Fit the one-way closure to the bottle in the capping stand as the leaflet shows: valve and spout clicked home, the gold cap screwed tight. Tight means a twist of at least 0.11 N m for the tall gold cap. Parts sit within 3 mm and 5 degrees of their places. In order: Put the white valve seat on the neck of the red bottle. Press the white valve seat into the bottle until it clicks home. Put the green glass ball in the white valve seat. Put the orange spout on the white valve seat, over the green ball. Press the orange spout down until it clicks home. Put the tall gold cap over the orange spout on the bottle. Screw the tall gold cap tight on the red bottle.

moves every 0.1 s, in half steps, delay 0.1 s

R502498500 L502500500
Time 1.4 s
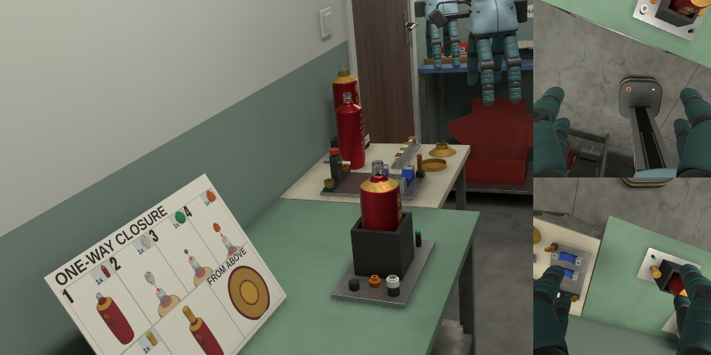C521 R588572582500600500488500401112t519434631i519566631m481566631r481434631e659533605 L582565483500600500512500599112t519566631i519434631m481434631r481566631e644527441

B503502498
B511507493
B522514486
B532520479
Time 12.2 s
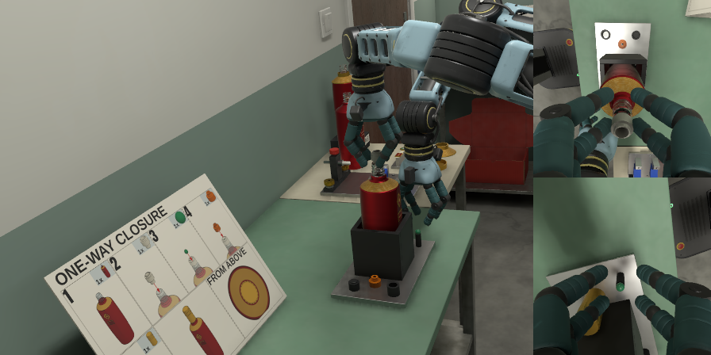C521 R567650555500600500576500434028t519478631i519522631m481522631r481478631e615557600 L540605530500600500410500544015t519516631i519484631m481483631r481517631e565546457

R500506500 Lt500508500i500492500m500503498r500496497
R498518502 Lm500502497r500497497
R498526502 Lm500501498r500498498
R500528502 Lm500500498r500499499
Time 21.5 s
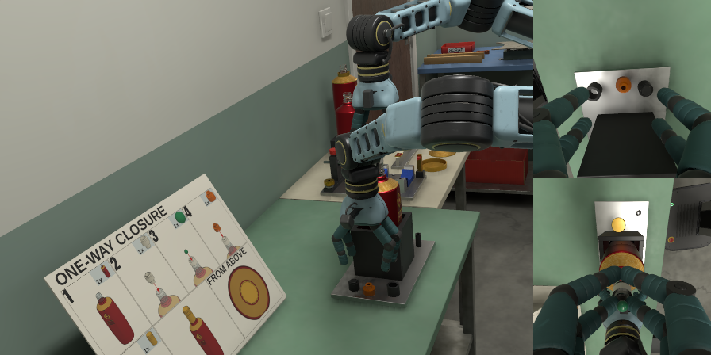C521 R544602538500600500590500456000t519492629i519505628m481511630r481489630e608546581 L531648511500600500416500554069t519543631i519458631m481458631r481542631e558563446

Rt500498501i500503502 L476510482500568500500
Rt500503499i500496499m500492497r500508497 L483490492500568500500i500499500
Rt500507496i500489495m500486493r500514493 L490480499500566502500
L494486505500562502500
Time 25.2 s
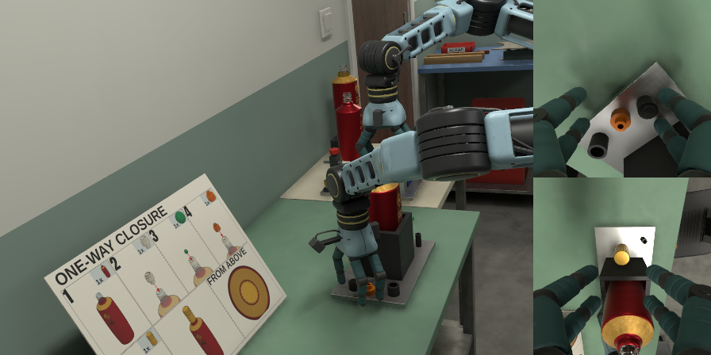C521 R550620555499600496590500456047t519469631i519532631m481531631r481468631e615552597 L526662509500600500467500595071t519544631i519457631m481456631r481544631e557574447

R504604500
R504588500
R504570498
R502544500
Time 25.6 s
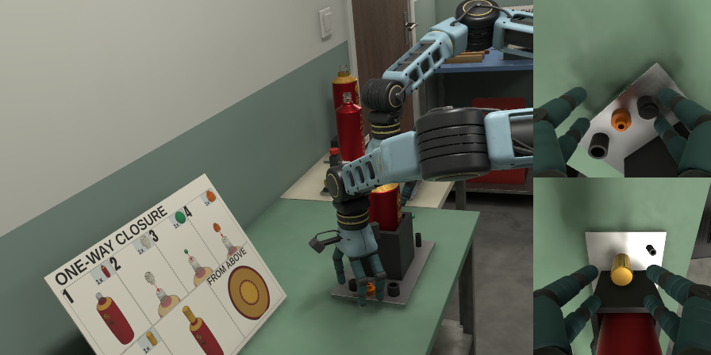C521 R550639555498600495590499456047t519469631i519532631m481531631r481468631e612560598 L526662509500600500467500595071t519544631i519457631m481456631r481544631e557574447

R502522500
hold
hold
hold
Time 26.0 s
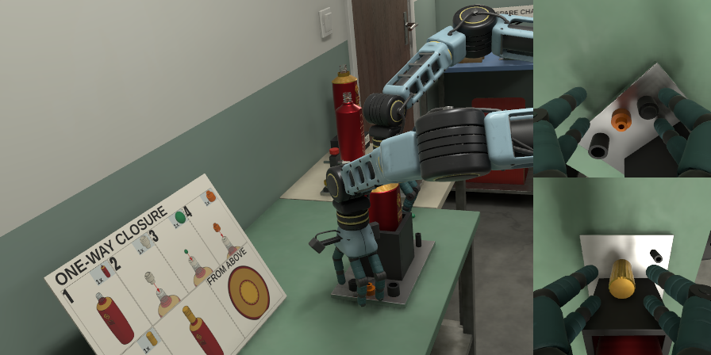C521 R550645555498600495590500456047t519469631i519532631m481531631r481468631e611563598 L526662509500600500467500595071t519544631i519457631m481456631r481544631e557574447

R512502519t500505500i500495500m500495500r500505500
R524508542
R539516575502500500500t500506500i500495500m500495500r500505500
R549520596t500506500i500495500m500495500r500505500
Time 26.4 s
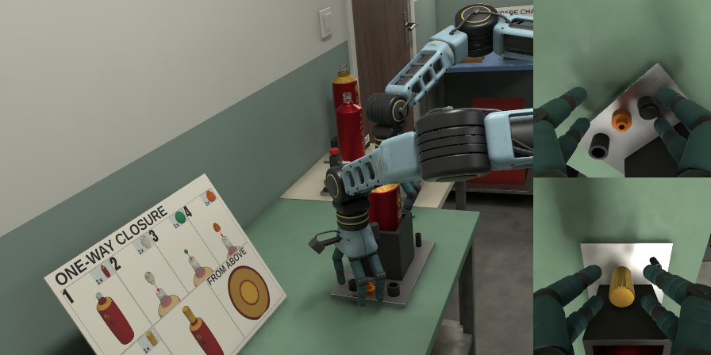C521 R553646560498600495590500456039t519473631i519528631m481528631r481472631e613563600 L525662509500600500467500595071t519544631i519457631m481456631r481544631e557574447

R557524611504500498500i500495500m500495500r500505500e562504556
R561526615504500498500t500502499i500497499m500497499r500503499e567502554
R561524617504500498500t500506498i500492498m500492498r500508498e571516554
R561522613506500497500t500501500i500498500m500499500r500502500e575528551
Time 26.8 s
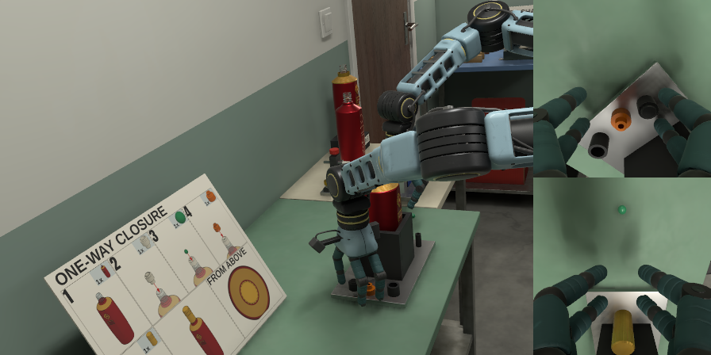C521 R562650579498600497590500456029t519478631i519523631m481523631r481477631e624563611 L526662509500600500467500595071t519544631i519457631m481456631r481544631e557574447

R554516601t500499501
R544512582506500497500i500502501m500502501
R527522550e525520514
R512536521e505530506
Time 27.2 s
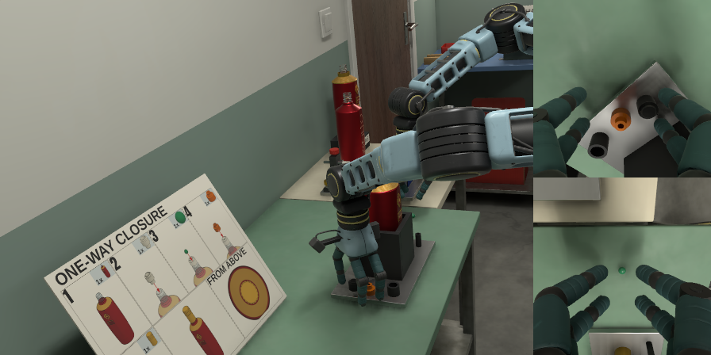C521 R571653597499600499590500456027t519478631i519522631m481522631r481478631e637567619 L526662509500600500467500595071t519544631i519457631m481456631r481544631e557574447

R504532504e494528501
hold
R502504498500500500500
hold
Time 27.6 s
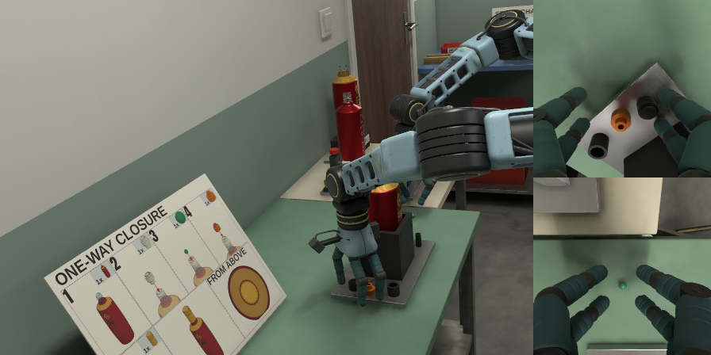C521 R571658598500600500590500456028t519478631i519522631m481522631r481478631e638571620 L526662509500600500467500595071t519544631i519457631m481456631r481544631e557574447

hold
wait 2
R500498496
hold
hold
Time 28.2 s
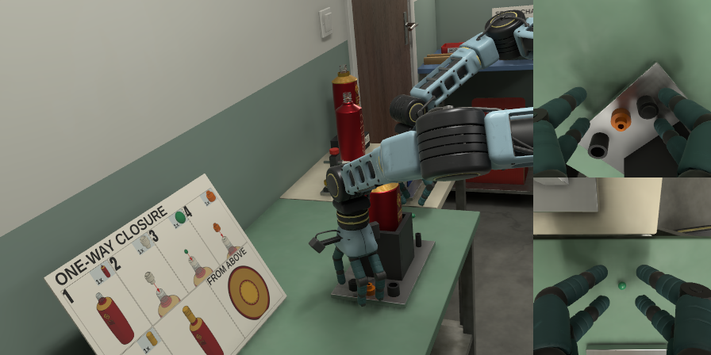C521 R571658598500600500590500456028t519478631i519522631m481522631r481478631e638571620 L526662509500600500467500595071t519544631i519457631m481456631r481544631e557574447

hold
R502514496
R502528496
R502536496
R502532498
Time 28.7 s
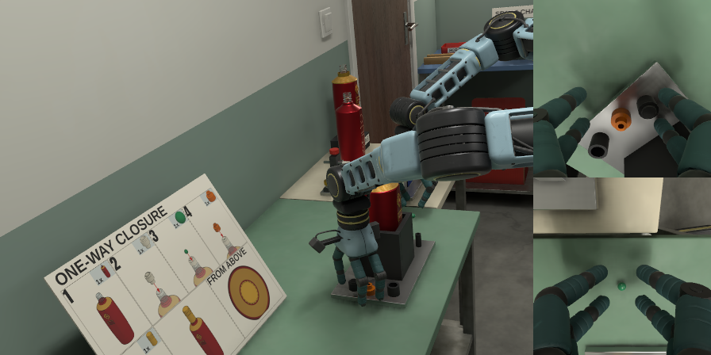C521 R571661598500600500590500456028t519478631i519522631m481522631r481478631e637572619 L526662509500600500467500595071t519544631i519457631m481456631r481544631e557574447

R502530498
R502526498
hold
R500506498
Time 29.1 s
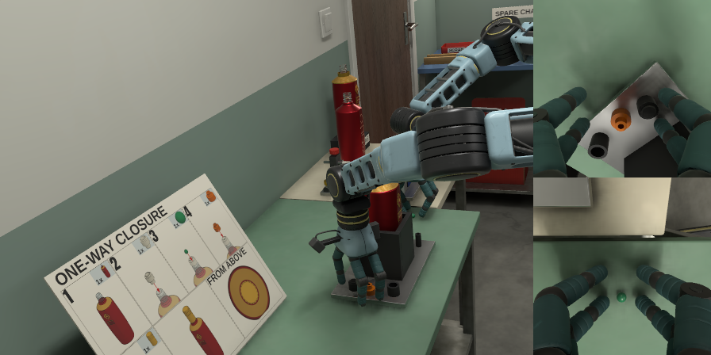C521 R571666597500600500590500456028t519478631i519522631m481522631r481478631e635575619 L526662509500600500467500595071t519544631i519457631m481456631r481544631e557574447

hold
Rt500499500
hold
Rt500506500i500495500m500494500r500505500
R502500500t500505500m500495500
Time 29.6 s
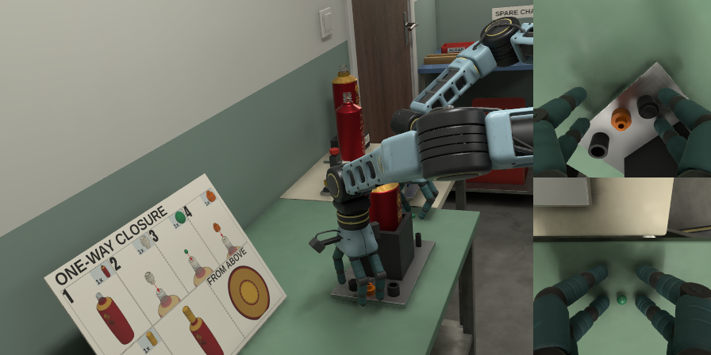C521 R571667597500600500590500456027t519478631i519522631m481522631r481478631e635575619 L526662509500600500467500595071t519544631i519457631m481456631r481544631e557574447

R502498502t500504498i500494498m500493498r500506498
Rt500507497i500489496m500488496r500511496
Rt500508498i500487496m500487496r500513496
Ri500490497r500510497
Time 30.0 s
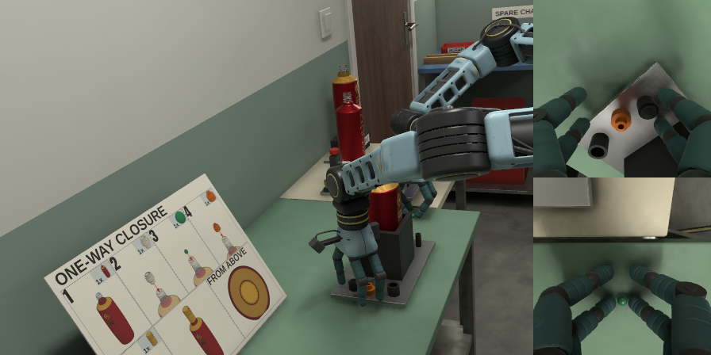C521 R571667598500600500590500456010t519486629i519513629m481512629r481487629e635575619 L526662509500600500467500595071t519544631i519457631m481456631r481544631e557574447

Rt500504499
Rt500503499i500497499m500492497r500507497
hold
Rt500501500r500507498
Rm500493497
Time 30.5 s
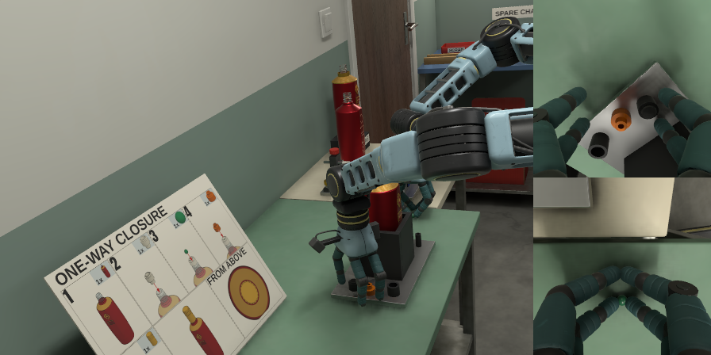C521 R571667598500600500590500456000t519492628i519506627m481511629r481489629e635575619 L526662509500600500467500595071t519544631i519457631m481456631r481544631e557574447

hold
hold
hold
hold
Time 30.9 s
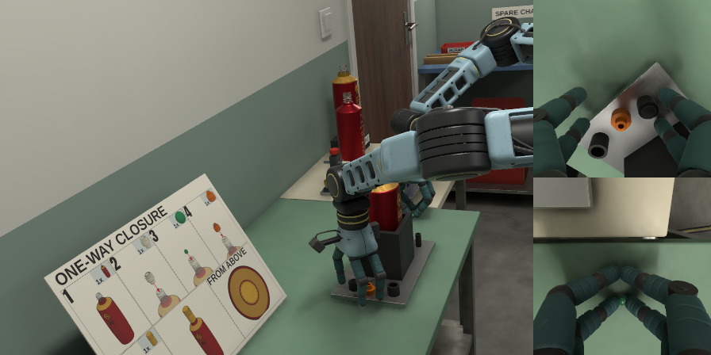C521 R571667598500600500590500456000t519491628i519506627m481511629r481489629e635575619 L526662509500600500467500595071t519544631i519457631m481456631r481544631e557574447

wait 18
Ri500499500r500507497
Rt500497501i500503502m500498499r500503499
Rt500492502i500510503m500505501r500495501
Rt500489503i500514504m500509502r500491502
Rt500491502i500512503m500509502r500490502
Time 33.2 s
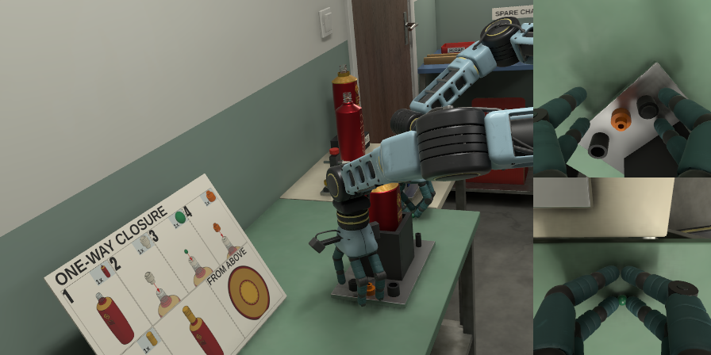C521 R571667598500600500590500456004t519488629i519509628m481512629r481488629e635575619 L526662509500600500467500595071t519544631i519457631m481456631r481544631e557574447

Rr500494501
hold
Rm500501500
hold
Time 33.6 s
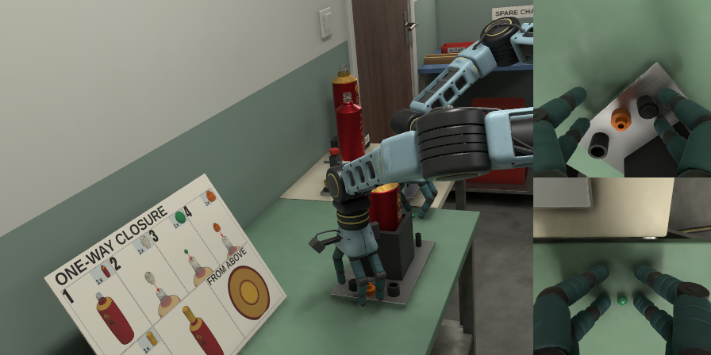C521 R571667598500600500590500456024t519480631i519520631m481520631r481479631e635575619 L526662509500600500467500595071t519544631i519457631m481456631r481544631e557574447

R502498500
R504496500
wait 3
Rm500497501r500503501
hold
hold
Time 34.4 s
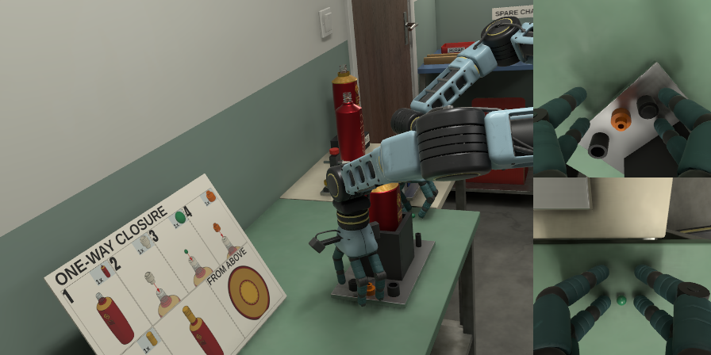C521 R572667598500600500590500456025t519479631i519520631m481520631r481480631e636575619 L526662509500600500467500595071t519544631i519457631m481456631r481544631e557574447

Rm500496500r500504500
Rm500496500r500504500
Rm500496500r500505500
Rm500495499r500505499
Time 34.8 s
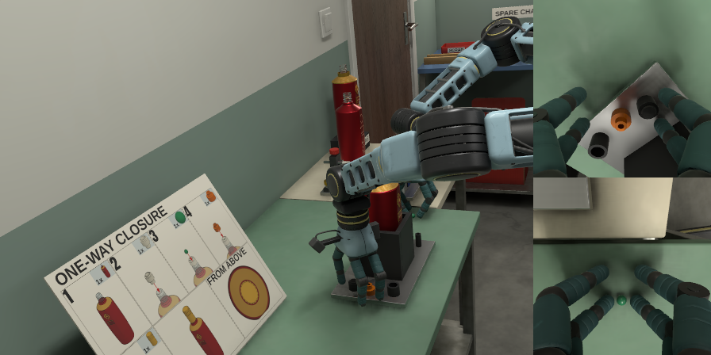C521 R572667598500600500590500456025t519479631i519520631m481516632r481484632e636575619 L526662509500600500467500595071t519544631i519457631m481456631r481544631e557574447

hold
hold
R500486498m500497499r500503499
R500474498m500496499r500504499
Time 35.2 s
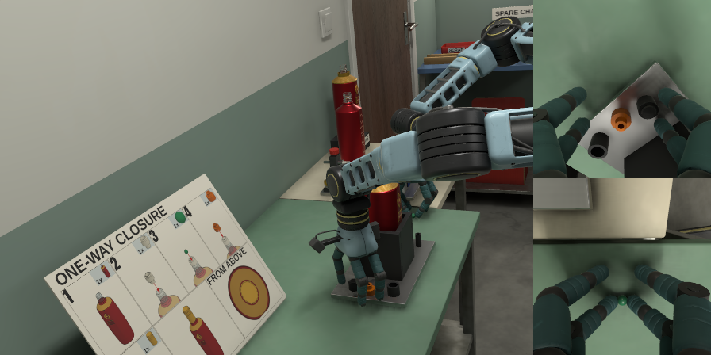C521 R572667598500600500590500456025t519479631i519520631m481513631r481488632e636575619 L526662509500600500467500595071t519544631i519457631m481456631r481544631e557574447

R502464498m500495499r500505498
R504466498r500506498
R504476498m500495499
Rm500494498r500506498
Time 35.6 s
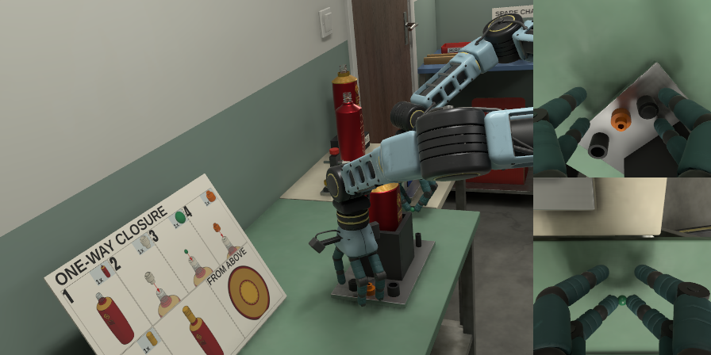C521 R572662598500600500590500456025t519479631i519520631m481512632r481488631e637573619 L526662509500600500467500595071t519544631i519457631m481456631r481544631e557574447

hold
hold
R495482484
R487464467
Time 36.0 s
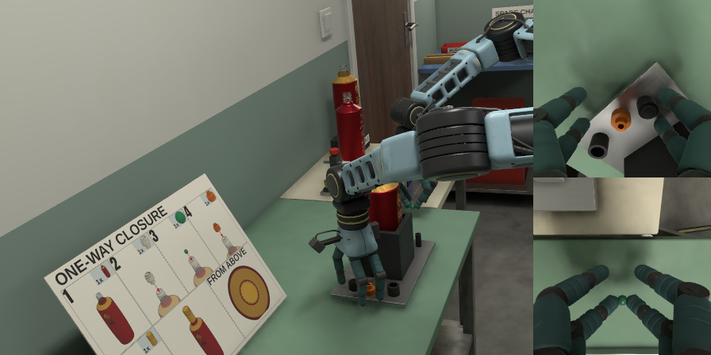C521 R571660598500600500590500456025t519479631i519520631m481512632r481489631e638573620 L526662509500600500467500595071t519544631i519457631m481456631r481544631e557574447

R477438444
R469422429
R464410417
R462404413
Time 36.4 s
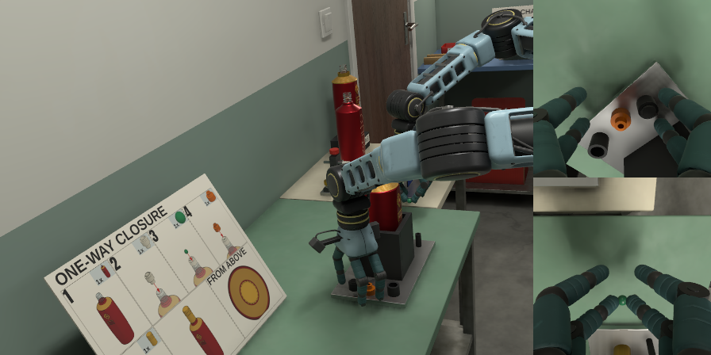C521 R568652590500600500590500456025t519479631i519520631m481512632r481489631e634569618 L526662509500600500467500595071t519544631i519457631m481456631r481544631e557574447

R461402411e448456461
R461400411
R461402411
R461402411
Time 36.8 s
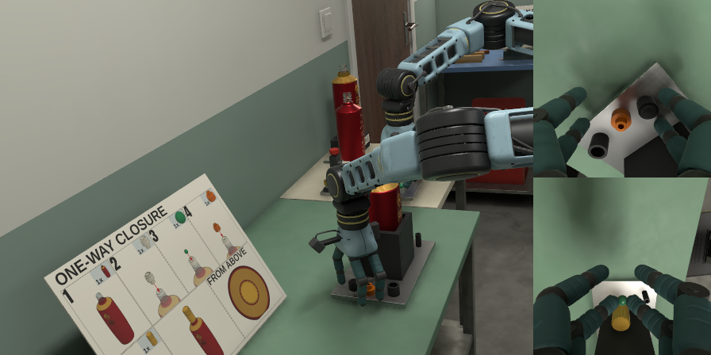C521 R561635575500600500590500456025t519479631i519520631m481512632r481489631e626562612 L526662509500600500467500595071t519544631i519457631m481456631r481544631e557574447

R461402411
R461402411
R462402413
R462404413
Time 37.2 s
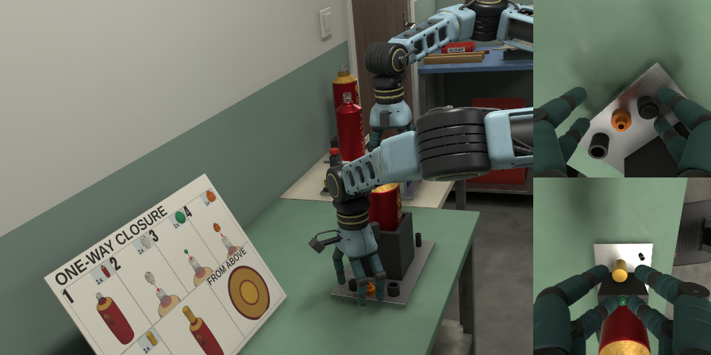C521 R554617560500600500590500456025t519479631i519520631m481512632r481489631e617555602 L526662509500600500467500595071t519544631i519457631m481456631r481544631e557574447

R464406415
R466414419
R474440434
R481468452
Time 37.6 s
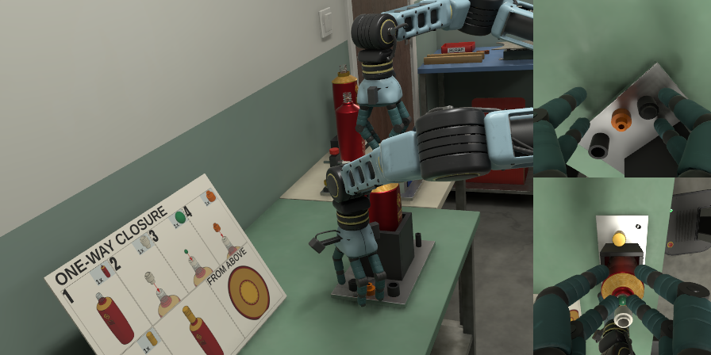C521 R548603546501600500590500456025t519479631i519520631m481512632r481489631e610549588 L526662509500600500467500595071t519544631i519457631m481456631r481544631e557574447

R492490475
R497498490
hold
hold
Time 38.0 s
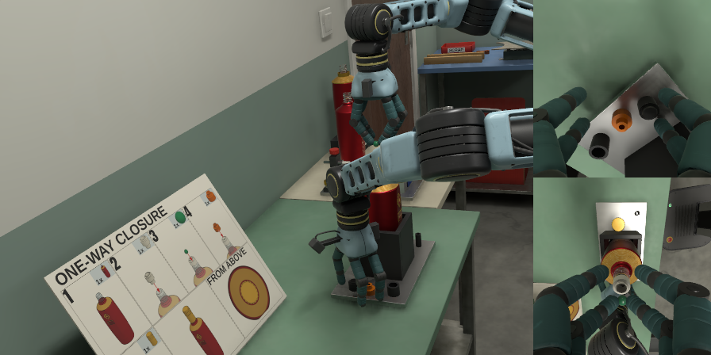C521 R544597538500600500590500456025t519479631i519520631m481512632r481489631e607548582 L526662509500600500467500595071t519544631i519457631m481456631r481544631e557574447

hold
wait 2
R504498502
hold
R504500502
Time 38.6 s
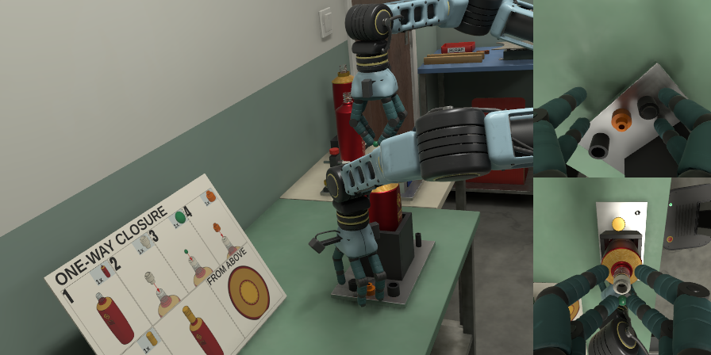C521 R544597538500600500590500456025t519479631i519520631m481512632r481489631e607548582 L526662509500600500467500595071t519544631i519457631m481456631r481544631e557574447

hold
hold
R502508502
R502518502
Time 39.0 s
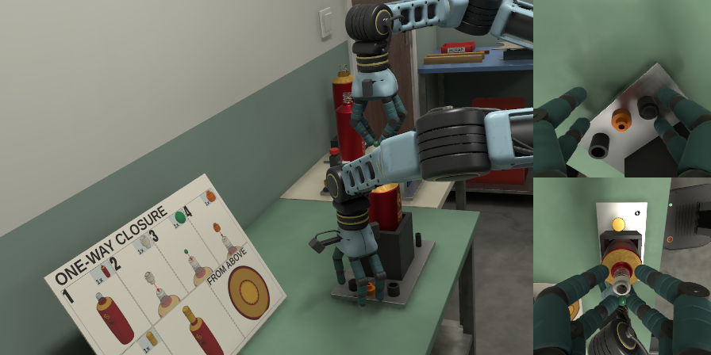C521 R544597538500600500590500456025t519479631i519520631m481512632r481489631e607548582 L526662509500600500467500595071t519544631i519457631m481456631r481544631e557574447

R502524502
R502522502
hold
hold
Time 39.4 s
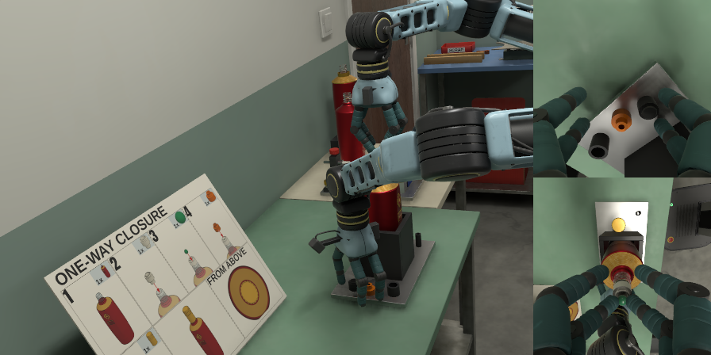C521 R544601539500600500590500456025t519479631i519520631m481512632r481489631e607550583 L526662509500600500467500595071t519544631i519457631m481456631r481544631e557574447

R502500500
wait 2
Rm500499500r500501500
Rm500499500r500499500
Rt500498500i500502500m500502500r500498500
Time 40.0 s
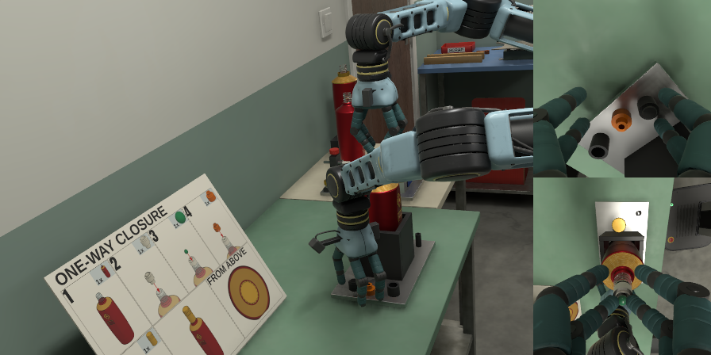C521 R544601539500600500590500456025t519479631i519520631m481512632r481488631e607550583 L526662509500600500467500595071t519544631i519457631m481456631r481544631e557574447

Rt500495500i500505500m500504500r500496500
Rt500490500i500511500m500516499r500484499
Rt500490500i500511500m500519499r500482500
Rt500494500i500507500m500515499
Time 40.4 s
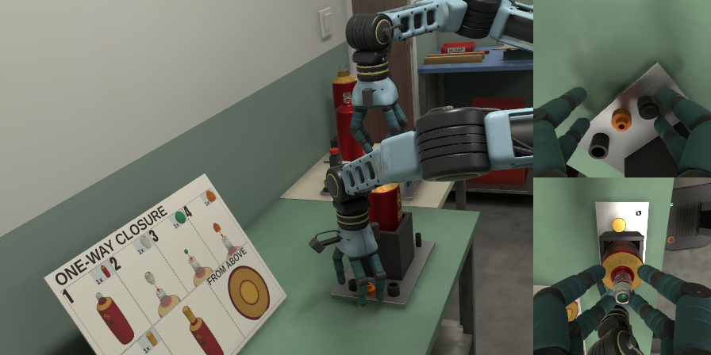C521 R544601539500600500590500456035t519474631i519525631m481517632r481483632e607550583 L526662509500600500467500595071t519544631i519457631m481456631r481544631e557574447

hold
Rm500503500
hold
hold
hold
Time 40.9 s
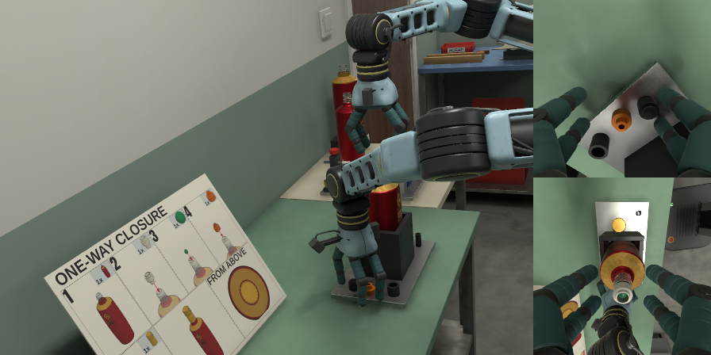C521 R544601539500600500590500456047t519468631i519532631m481532631r481469632e607550583 L526662509500600500467500595071t519544631i519457631m481456631r481544631e557574447

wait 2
R507494505
R510482517
R520492540498500502500e519492532
R531522569e534504561
R534562583496500502500e539522577
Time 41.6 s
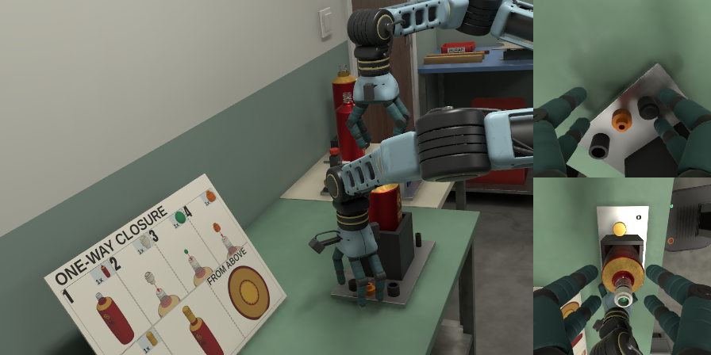C521 R546600543500600500590500456047t519468631i519532631m481532631r481469632e608549586 L525662509500600500467500595071t519544631i519457631m481456631r481544631e557574447

R531596575496500500500
R523618552496500500500
R515632527496500500500
R507632507496500502500
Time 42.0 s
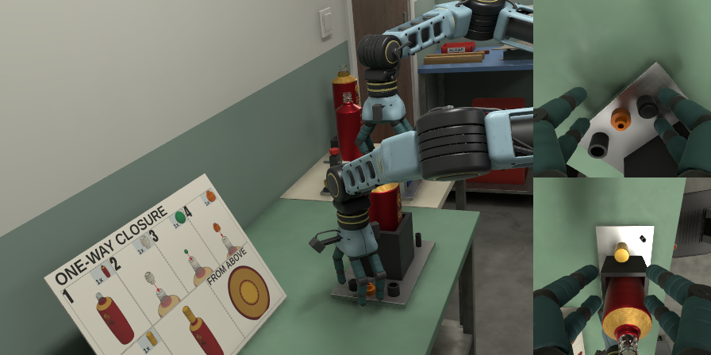C521 R550617555499600497590500456047t519468631i519532631m481532631r481469632e614554598 L526662509500600500467500595071t519544631i519457631m481456631r481544631e557574447

R504628500
R504610500
R504588500
R502558500
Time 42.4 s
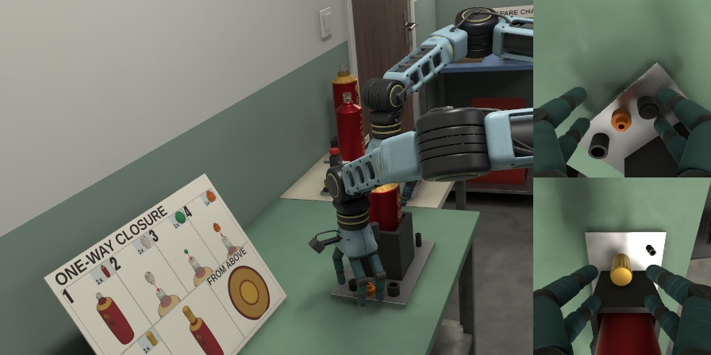C521 R551639556498600496590500456047t519468631i519532631m481532631r481469632e613564600 L526662509500600500467500595071t519544631i519457631m481456631r481544631e557574447

R502530498
hold
hold
hold
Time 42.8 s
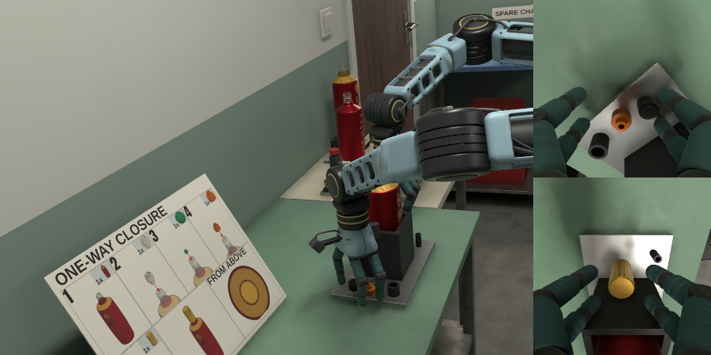C521 R551645555498600496590500456047t519468631i519532631m481532631r481469632e612568600 L526662509500600500467500595071t519544631i519457631m481456631r481544631e557574447

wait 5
Lm500509500r500491500
Lm500507501r500494501
Lm500506501r500494501
Lm500506501r500495501
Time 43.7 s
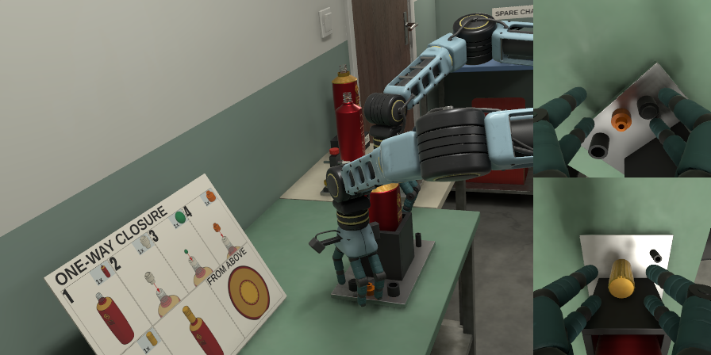C521 R551645555498600496590500456047t519468631i519532631m481532631r481469632e612567600 L526662509500600500467500595071t519544631i519457631m481462632r481538631e557574447

Lm500506501r500494501
Lm500506501r500494501
Lm500507500r500494500
Lm500507500r500494500
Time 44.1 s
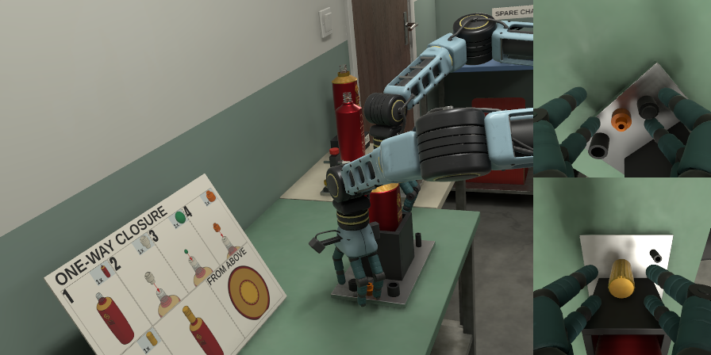C521 R551645555498600496590500456047t519468631i519532631m481532631r481469632e612567600 L526662509500600500467500595071t519544631i519457631m481469633r481532633e557574447

Lm500507500r500493500
Lm500507500r500494500
Lm500507500r500494500
Lm500507499r500494500
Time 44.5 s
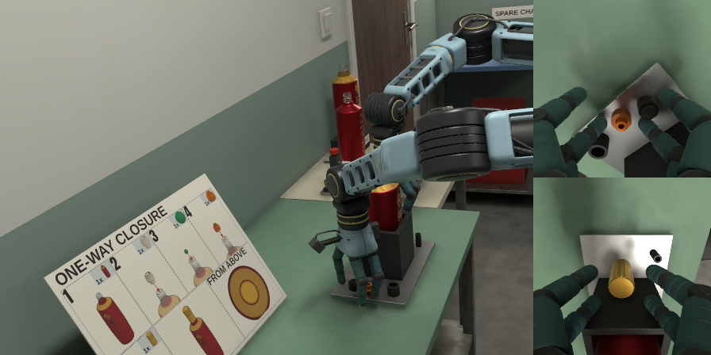C521 R551645555498600496590500456047t519468631i519532631m481532631r481469632e612567600 L526662509500600500467500595071t519544631i519457631m481477633r481525633e557574447

Lm500507499r500494500
Lm500507499r500494500
Lm500506499r500493499
Lm500506499r500493499
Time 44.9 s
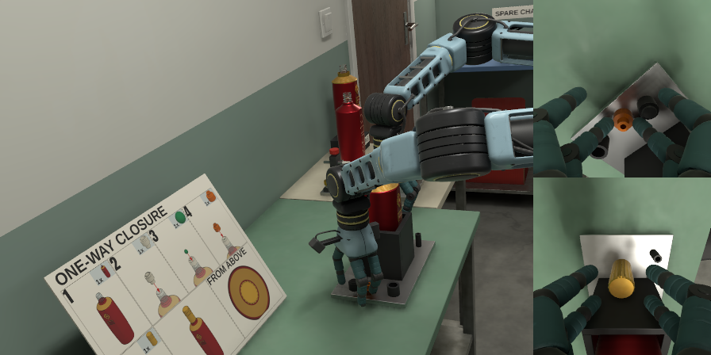C521 R551645555498600496590500456047t519468631i519532631m481532631r481469632e612567600 L526662509500600500467500595071t519544631i519457631m481484632r481519633e557574447

Lm500507499r500492498
Lr500494499
L502498500
L502482498m500505498
L502460498
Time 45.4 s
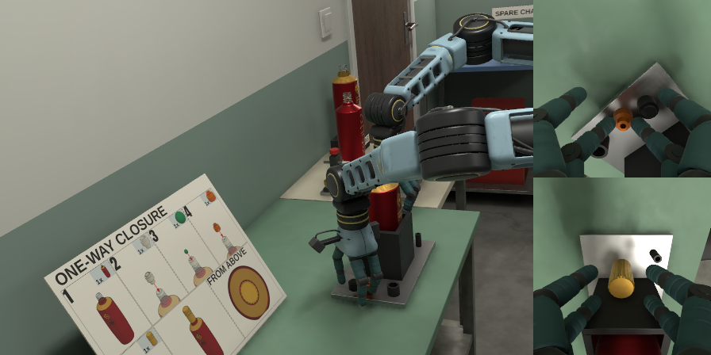C521 R551645555498600496590500456047t519468631i519532631m481532631r481469632e612567600 L526662509500600500467500595071t519544631i519457631m481485633r481518633e557574447

L499432494500492500500
L501412492500484500500
L499390486500474500500
L498376482500470500500
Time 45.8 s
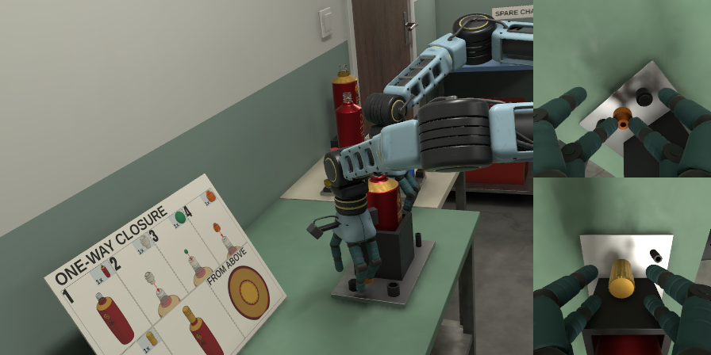C521 R551645555498600496590500456047t519468631i519532631m481532631r481469632e612567600 L525652509500600500464500593071t519544631i519457631m481488631r481514632e557569444

L498366482500466500500
L500364484500464498500e516436482
L503364490500462498500e517440490
L510364497498460498500e518442500
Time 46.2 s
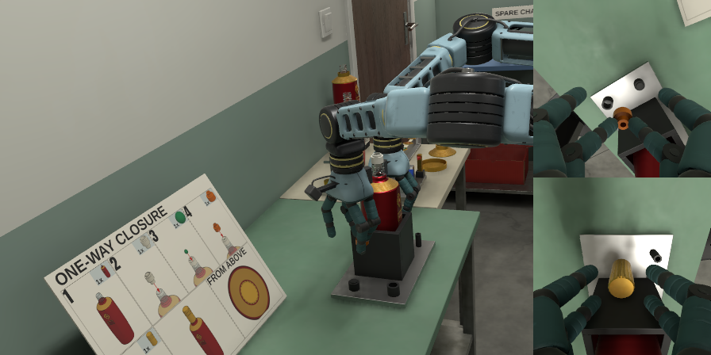C521 R551645555498600496590500456047t519468631i519532631m481532631r481469632e612567600 L525630506499600501446499584071t519544631i519457631m481488631r481514632e560559438

L518368516498458498500e518450516
L529376535498458498500e519450534
L542396562500460500500e517456557
L554418583500462500500e519462573
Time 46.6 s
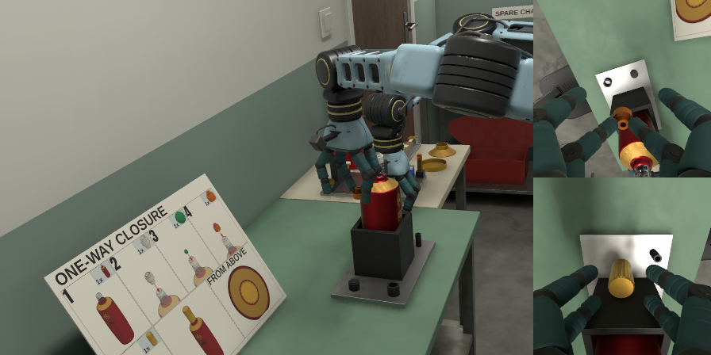C521 R551645555498600496590500456047t519468631i519532631m481532631r481469632e612567600 L527607507500600500427500568071t519544631i519457631m481488631r481514632e563548439

L559442597500464500500
L559460595500468498500
L548482578500476500500
L533500553500484500500
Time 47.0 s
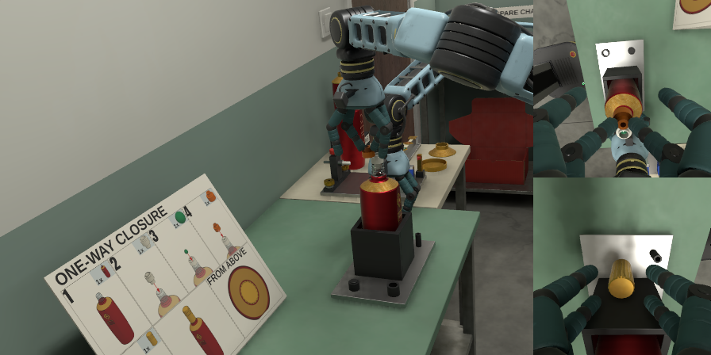C521 R551645555498600496590500456047t519468631i519532631m481532631r481469632e612568600 L536595523500600500414500551071t519544631i519457631m481488631r481514632e566542452

L519508526
L509506509502496500500
hold
hold
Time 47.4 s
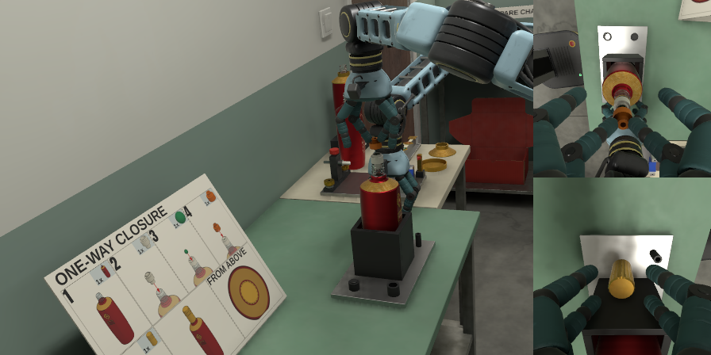C521 R551645555498600496590500456047t519468631i519532631m481532631r481469632e612568600 L540595530500600499410500544071t519544631i519457631m481488631r481514632e568542459

L502498498
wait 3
L502498496
hold
hold
